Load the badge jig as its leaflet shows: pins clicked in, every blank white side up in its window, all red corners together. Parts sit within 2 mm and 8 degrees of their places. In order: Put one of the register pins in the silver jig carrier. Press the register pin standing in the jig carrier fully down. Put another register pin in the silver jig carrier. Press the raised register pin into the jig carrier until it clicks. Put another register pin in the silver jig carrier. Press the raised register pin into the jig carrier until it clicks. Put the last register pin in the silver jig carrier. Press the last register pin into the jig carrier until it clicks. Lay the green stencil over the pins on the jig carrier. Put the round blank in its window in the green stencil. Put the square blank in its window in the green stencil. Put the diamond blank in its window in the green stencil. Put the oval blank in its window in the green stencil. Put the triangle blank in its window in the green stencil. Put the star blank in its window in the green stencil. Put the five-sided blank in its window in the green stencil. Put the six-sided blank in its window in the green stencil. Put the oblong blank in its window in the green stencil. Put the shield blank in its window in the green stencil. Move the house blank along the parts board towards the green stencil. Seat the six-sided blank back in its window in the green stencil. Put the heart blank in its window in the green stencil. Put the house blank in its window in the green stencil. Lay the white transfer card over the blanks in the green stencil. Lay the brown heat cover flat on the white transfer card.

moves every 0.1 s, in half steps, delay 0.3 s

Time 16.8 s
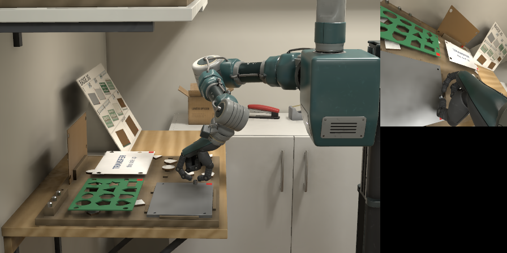C514 R502639662500600500416500554008t516530606i523561608m506545564r490543557l478542551e516575728

R509512495m500499504r500498503l500500504e497502494
R503514497r500500502l500500502e501510499
R501512499r500500502e503510500
R501514499e503510500
R504514499i499502502e501506499
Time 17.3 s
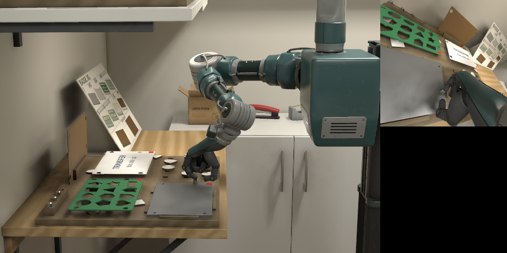C514 R506640660500600500416500554010t517529606i518564607m506544573r490541564l478539558e513573724

Ri499503503
R504512499i499503504
Ri499504505
hold
R504510499i498505506
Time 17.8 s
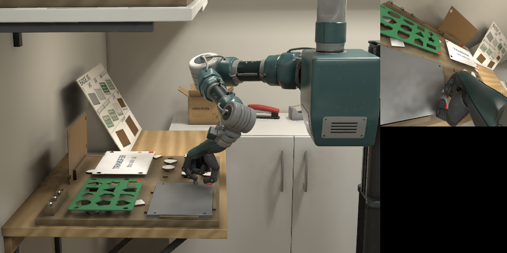C514 R506641660498600500416499554009t517529606i518563605m506544574r490541566l479539559e513574724

R504504499
R501496499i498505506
R494484497501498499500i498505505e497470500
R481472493501496499500i498505504e494450497
R454466485500492500500i500501500e500450500
R429470475500488500500i501498497e501462504
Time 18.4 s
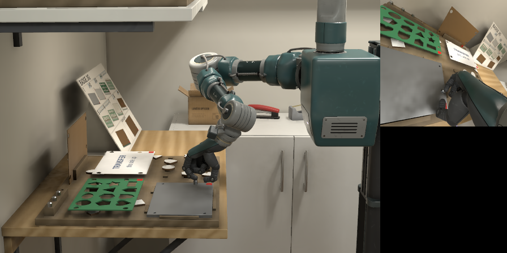C514 R506640660499600500416499554010t517529606i518563608m506544574r490541566l479539559e513573724

R405480470500484500500i501497496e499474496
R389486463500482500500e494484487
R379490461500480500500e491500487
R379492461500480500500e487508477
R380494463499480501500e486502472
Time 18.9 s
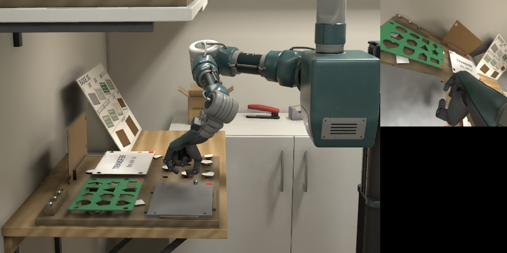C514 R491633656500600500411500546011t517529606i517566609m506544574r490541566l479539559e512563723

R380494463500480503500e482502462
R377490462500480503500e481504458
R379492461499480501500e480510451
R379494461499480501500e479514441
R382496461500480503500e479518432
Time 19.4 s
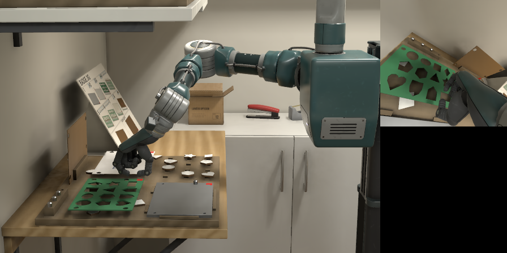C514 R458631646500600501405500530010t517529606i518565608m506544574r490541566l479539559e508563715

R389498463500480503500e483520427
R401504468500482503500e484524423
R428512476500488503500
R453516483500492503500
R478518490
